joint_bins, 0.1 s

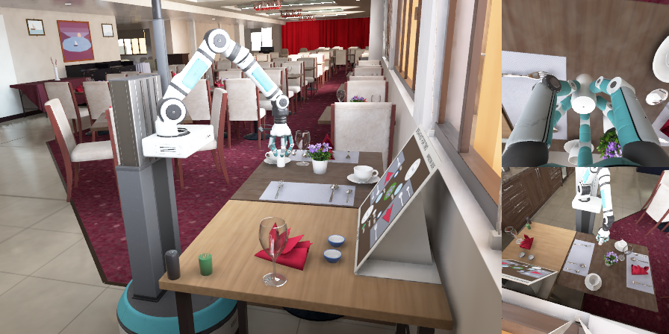R joints -36 32 108 -1 40 -5, 475 301 131, 0 -1 -100, 75 66 -1, 33, tips 0 -27 147, 23 -8 146, 14 18 147, -15 20 147, -26 -9 147. Torso joints 674. Base. Camera 885 -1552 659, -28 91 -30, 96 28 -4

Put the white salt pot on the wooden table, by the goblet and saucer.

122 136 115 128 132 134 30 128 128 128 128 128 128 128 128 128 128 128 128 128 128 128 128 128 128 128
